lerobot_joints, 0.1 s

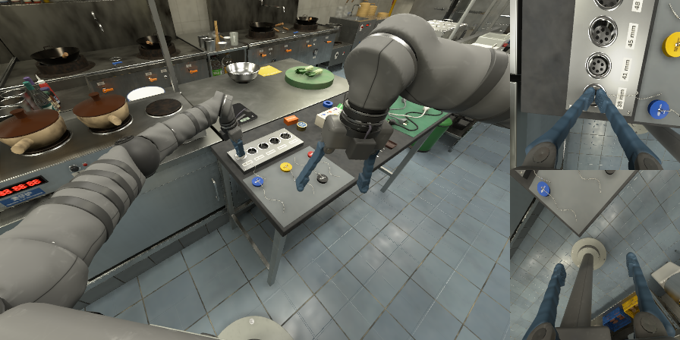R joints 101 37 -80 120 -116 123 -144, 400 -115 273, 0 0 -100, 12 -99 0, 124. L joints 74 19 -73 46 -129 89 -50, 739 175 40, 16 -18 -97, -74 -67 0, 2. Camera 100 12 605, 69 11 -72, 15 -99 0
{"right_j1.pos": 101.3, "right_j2.pos": 37.2, "right_j3.pos": -80.3, "right_j4.pos": 120.4, "right_j5.pos": -116.5, "right_j6.pos": 123.4, "right_j7.pos": -144.5, "right_grip.pos": 100, "left_j1.pos": 74.2, "left_j2.pos": 19.2, "left_j3.pos": -73.1, "left_j4.pos": 46.0, "left_j5.pos": -129.3, "left_j6.pos": 89.3, "left_j7.pos": -50.3, "left_grip.pos": 2}

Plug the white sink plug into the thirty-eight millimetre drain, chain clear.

{"right_j1.pos": 101.3, "right_j2.pos": 37.2, "right_j3.pos": -80.3, "right_j4.pos": 120.4, "right_j5.pos": -116.5, "right_j6.pos": 123.4, "right_j7.pos": -144.5, "right_grip.pos": 100, "left_j1.pos": 74.3, "left_j2.pos": 19.2, "left_j3.pos": -73.1, "left_j4.pos": 46.0, "left_j5.pos": -129.3, "left_j6.pos": 89.3, "left_j7.pos": -50.3, "left_grip.pos": 13}
